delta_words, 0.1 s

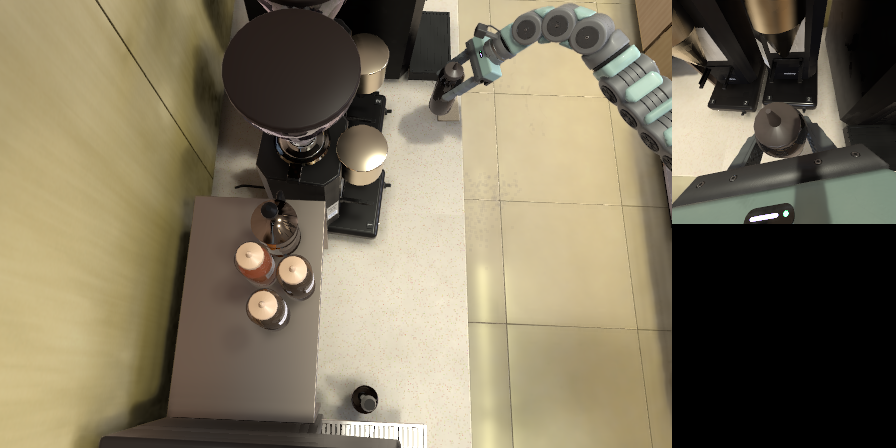R 288 1135 711, -61 79 -10, -15 0 99, 60. Base. Camera 1398, 0 96 28, 100 0 0

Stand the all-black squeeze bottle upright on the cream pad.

R right 24 down 34 away 37 cw 4 close 8 B500500500
